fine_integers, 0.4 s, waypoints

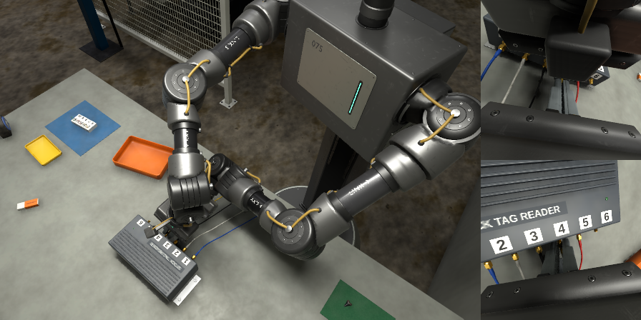R 611 -50 897, 28 -26 -92, 27 -90 33, 8. L 581 -58 898, 87 12 -48, 27 -93 26, 2. Base. Camera 668 384 1786, -34 -48 -81, -82 58 0
61061,-4963,89708,27774,4486,3400,759,58139,-5788,89805,25744,5691,15502,151,0,0,0

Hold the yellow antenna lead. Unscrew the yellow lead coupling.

61052,-5211,89605,34432,4483,2407,2259,57955,-5922,89831,25775,5664,15471,25,-11,1,-1
